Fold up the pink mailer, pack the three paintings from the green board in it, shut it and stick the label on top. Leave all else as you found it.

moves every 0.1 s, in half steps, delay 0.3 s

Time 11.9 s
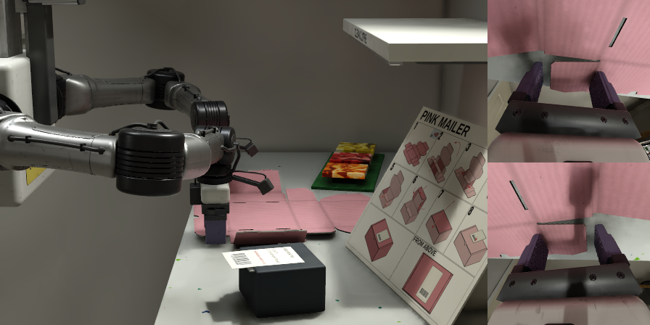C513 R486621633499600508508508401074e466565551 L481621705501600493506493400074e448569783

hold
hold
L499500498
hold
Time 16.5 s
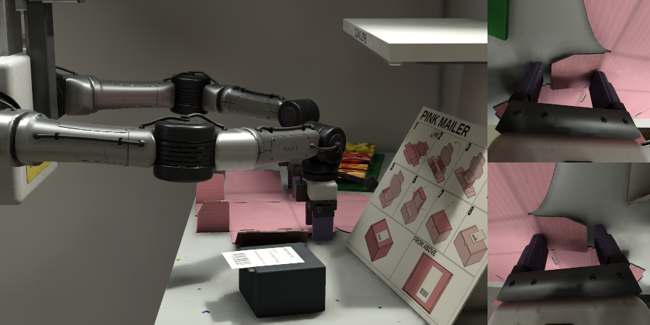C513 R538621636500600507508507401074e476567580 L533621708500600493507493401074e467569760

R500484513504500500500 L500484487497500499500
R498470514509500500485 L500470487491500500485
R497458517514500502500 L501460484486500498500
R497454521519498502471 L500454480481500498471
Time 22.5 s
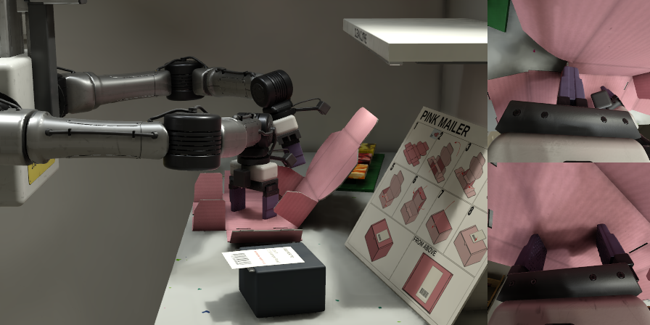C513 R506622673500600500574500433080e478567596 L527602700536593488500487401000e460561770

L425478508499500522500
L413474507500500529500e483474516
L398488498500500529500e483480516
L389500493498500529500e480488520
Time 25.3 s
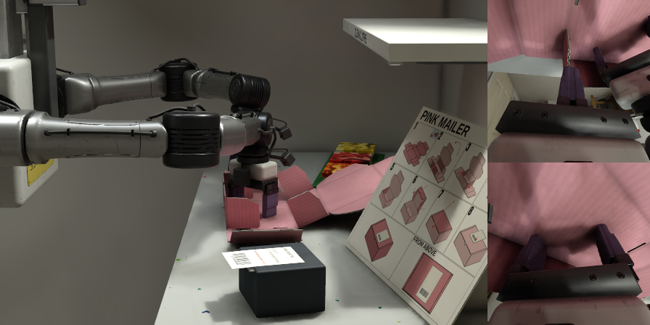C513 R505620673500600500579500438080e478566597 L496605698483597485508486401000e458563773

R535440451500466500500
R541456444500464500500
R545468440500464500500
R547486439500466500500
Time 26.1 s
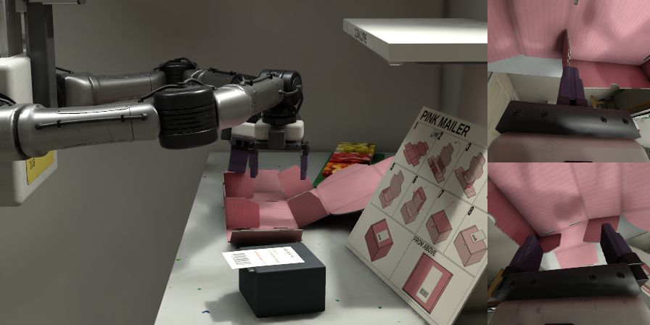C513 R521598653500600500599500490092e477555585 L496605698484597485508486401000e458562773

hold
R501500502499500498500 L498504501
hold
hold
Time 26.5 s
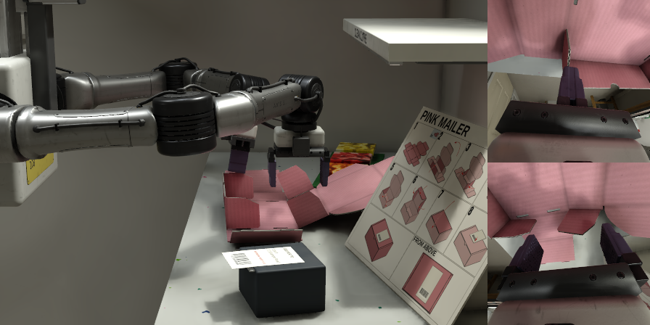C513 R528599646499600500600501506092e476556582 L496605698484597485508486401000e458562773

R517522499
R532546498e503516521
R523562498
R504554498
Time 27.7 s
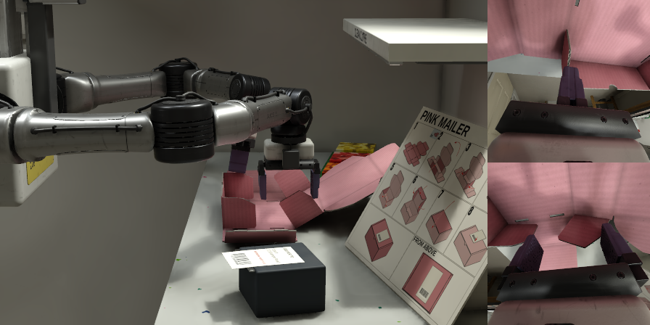C513 R522605645501600500600499505092e476558578 L497605698484597485508486401000e458562773

R459520497
R469528499501500506480 L497500503502500499500
R480532500 L511482519507500490500
R487532500 L528464538511502482500
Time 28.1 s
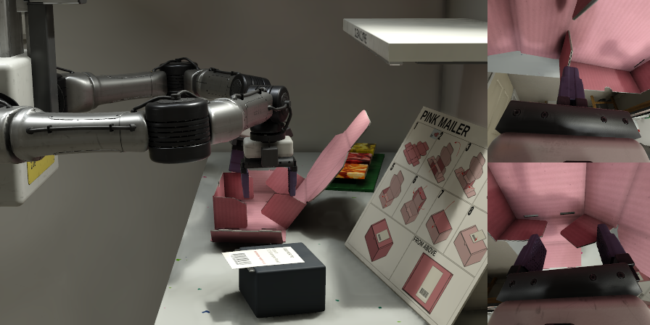C513 R512604644503600500600497505080e474557572 L497605698484597485508486401000e458562773

L540468563513502481500
L541488580512500483500
L528504591508500488500e465496538
L513512595501500493500e454502548
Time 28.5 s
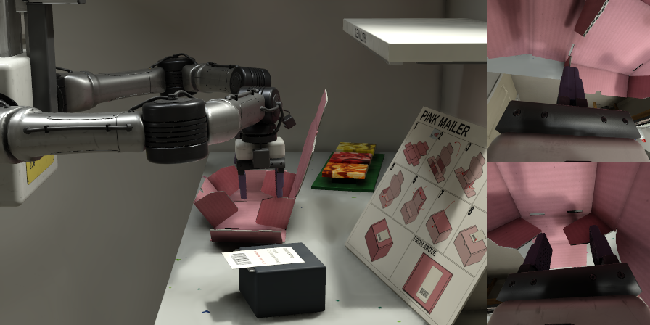C513 R509604644503600500600497505060e474557570 L503600705494599492506492400000e457559775

L501520598498500496500e446506551
L493528596497500499500e448512546
L491538581496500500500
L492552565494500501500
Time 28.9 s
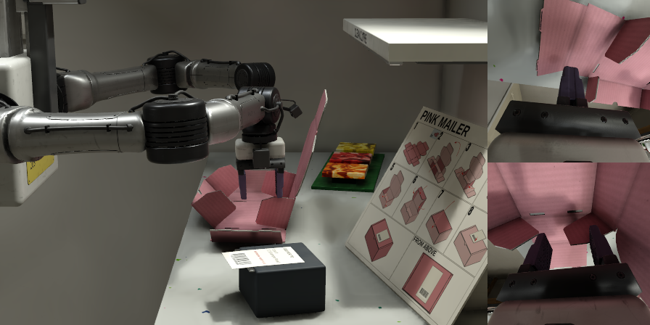C513 R509604644503600500600497505060e474557570 L507601722500600494505494400000e450559781

L496570539496500500500
L497576517497500499500
L497550503
L498518501
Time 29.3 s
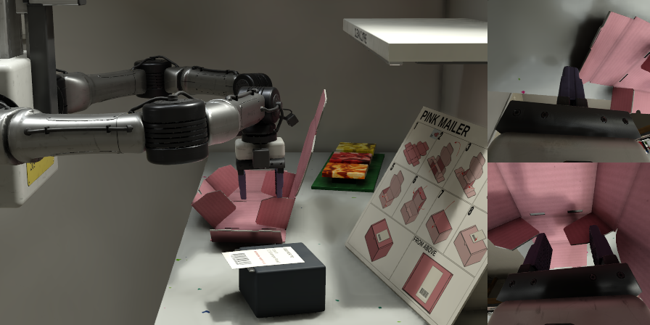C513 R509604644503600500600497505060e474557570 L506611738500600490505490401000e440563790

hold
hold
L496500502
hold
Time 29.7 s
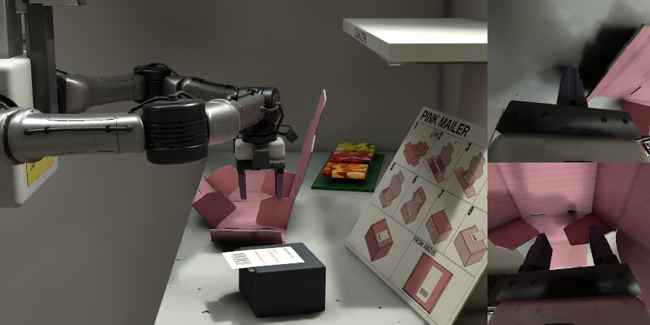C513 R509604644503600500600497505060e474557570 L506619739500599490505490401000e439567791

L495500502
L495500504
L495500504
hold
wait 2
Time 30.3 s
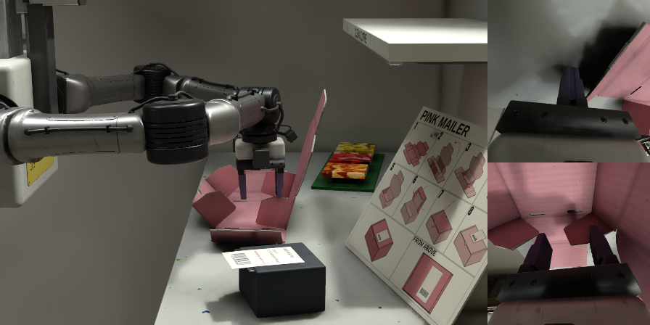C513 R509604644503600500600497505060e474557570 L506619739501599490505490401000e439567791

L491462500498512501500
L483426497498522501500
L469424479498518501500
L453446455499510503500
R495524504501504511500 L441462439e505480496
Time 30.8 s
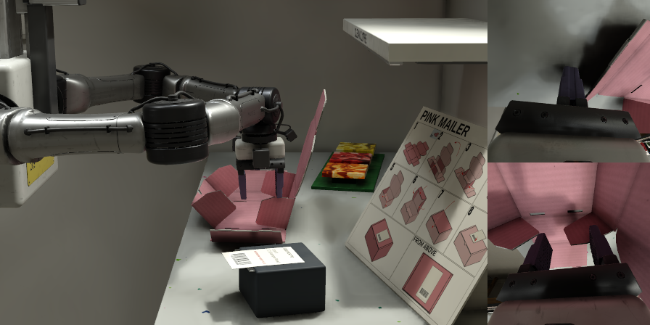C513 R509604644503600500600497505060e474557570 L505614739500599489500489401000e438564792

R496522506500508515500 L438468432497502503500e506482495
R498518505502510519500 L439474429496500506500e515488489
R497516503502510519500 L444480426e523492483
R497514503501510517500 L452490423498500505500e529488478
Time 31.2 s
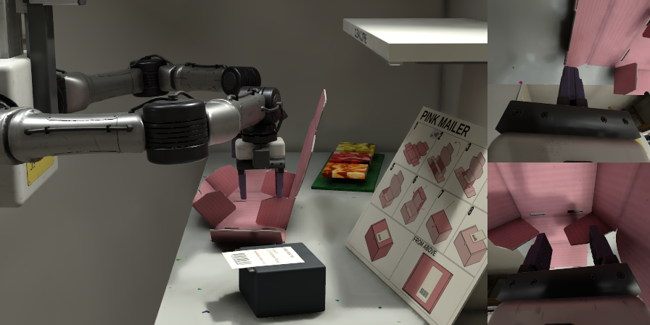C513 R509604644502600499600498503060e474557570 L497603731498599489493488401000e437562792

R497512503502510514500 L458500422498500505500e536492473
R497512503501508513500 L465508424498500505500
L474512428498500505500
R498514501502500504500 L493522455501500506500
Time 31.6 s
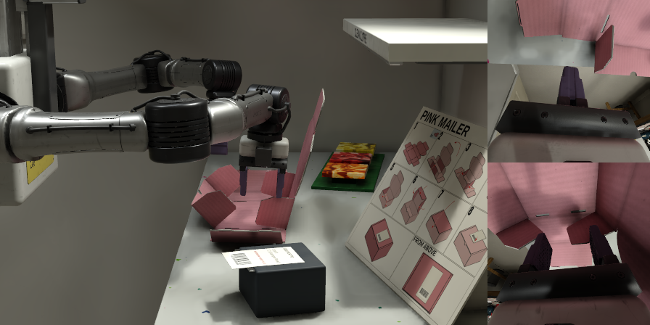C513 R509604645493600500600507496060e475557572 L485599715495599487493487401000e442559789

L512524483501500506500
L529514496499500507500
L540502495500500509500
L546506495501500511500
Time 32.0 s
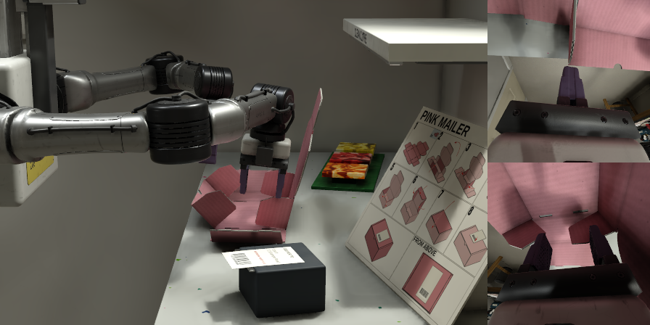C513 R509603645489599500599511493061e475558573 L480601701491599487494486401000e450559782

L546510495501500513500
L541516494501500513500
L535520495501500511500
L519516498
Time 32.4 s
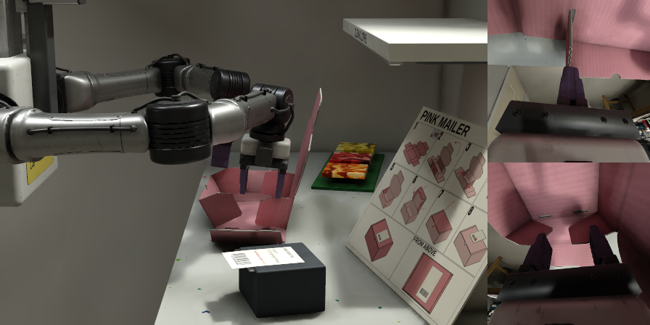C513 R509603645490599500599510493060e475558573 L488602700485598487495486401000e455560777

hold
hold
R487516501501500502511
R477516502500500500520
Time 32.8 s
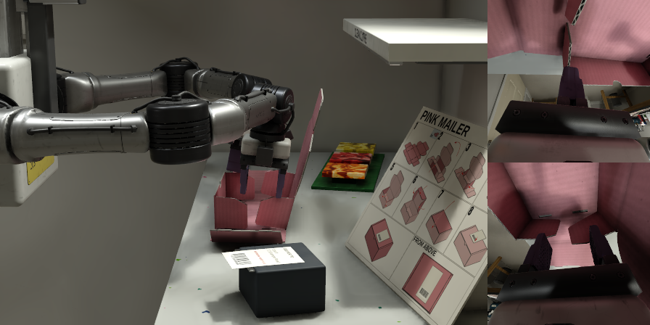C513 R509603645490599500599510493061e475558573 L496605699478597487496486401000e459562772

R471518500501500497500
R475518498500500496500
R481522498500500491500
R484524499499500489481 L498506501501502502500
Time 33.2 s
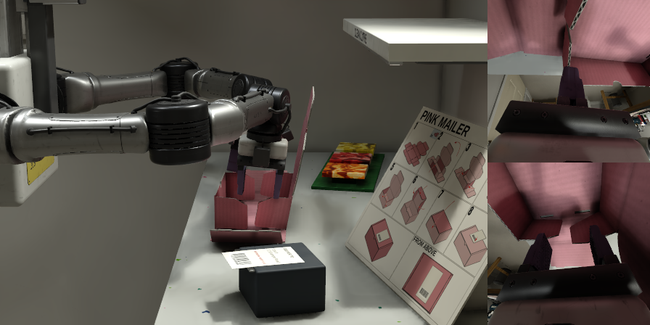C513 R507604645491600500599509492069e474558571 L496605699479597487496486401000e459562772

R489522496499500494500
R494520496 L500502504502500499500
L516482517506500489500
L537462534509500476500
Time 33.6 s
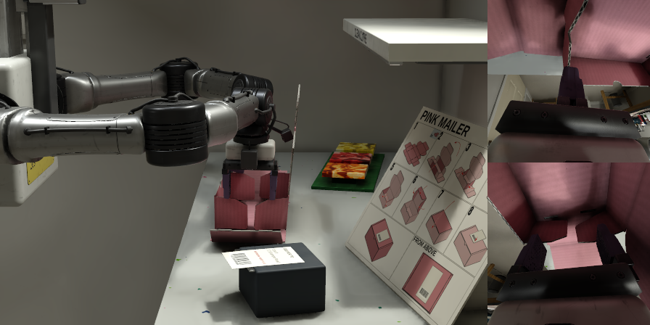C513 R503605645501600500600499493080e473558569 L496605699478597487495486401000e459562772

L554466555510502474500e482468519
L557488571510502478500
L545504585504500485500
L529512592500500491500
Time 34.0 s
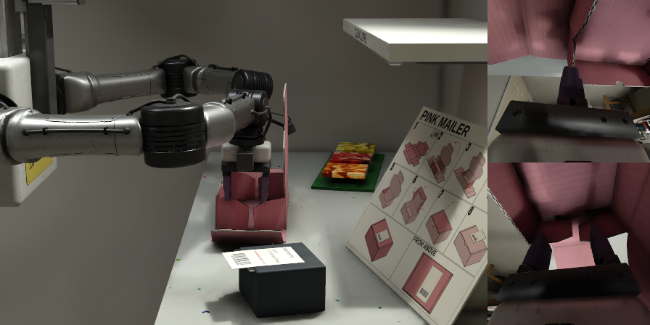C513 R502606645499600500600501493062e473558568 L499601702487599491494490401000e458560773

L515518596498500496500
L509524593497500499500
L506540581496500500500
L504554566494500501500
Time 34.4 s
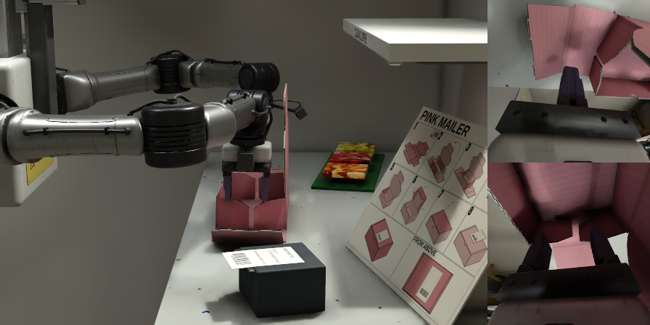C513 R502606645499600500600501493062e473558568 L510601722499600494492494400000e450559782

L502570539496500500500e482522515
L500576515497500499500
L499552503
hold
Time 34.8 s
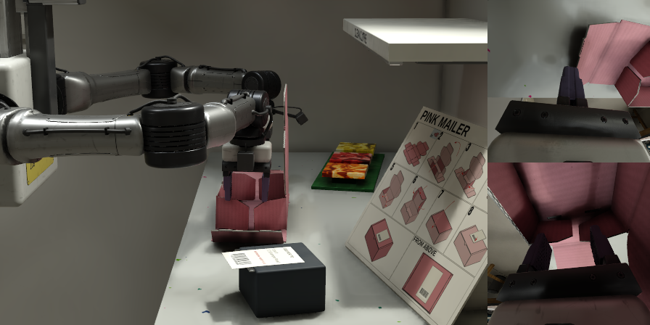C513 R502606645499600500600501493062e473558568 L511609737499600491492491401000e444563787

L501500497
hold
L499500498
hold
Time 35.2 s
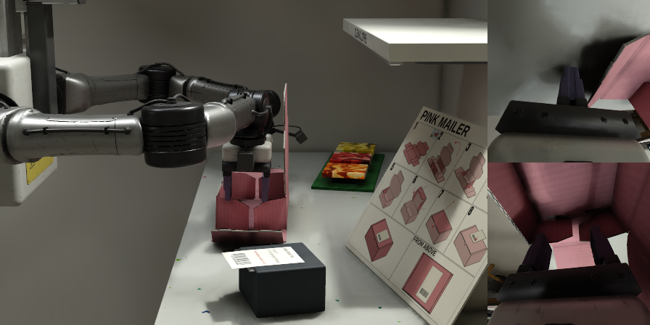C513 R502606645499600500600501493062e473558568 L511619739499599490492490401000e443567788

L502500499
hold
hold
hold
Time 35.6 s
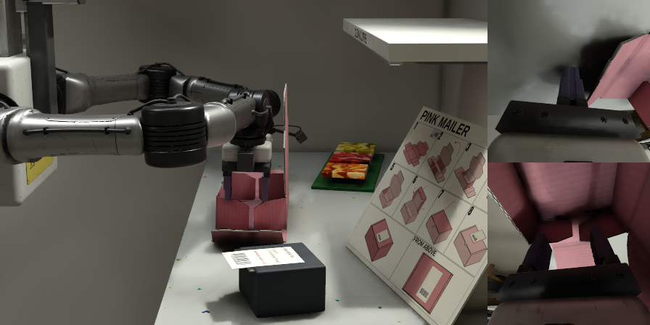C513 R502606645499600500600501493062e473558568 L511619739499599490492490401000e443567788

R501518497498500496510 L498500481487500501500
R497520499 L498498461477498502500
L496482453477498502500
R497522497 L495460454483500501512
L493448451487500501500
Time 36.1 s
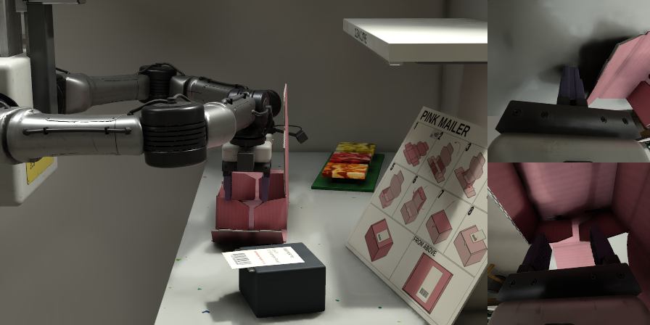C513 R502606645499600500600501493062e473558568 L511619738499599487492487401000e443567788

R496526500500500500500 L493446446489500501526
L493452451492500501500e517478488
L493458461494500501528
L494462463
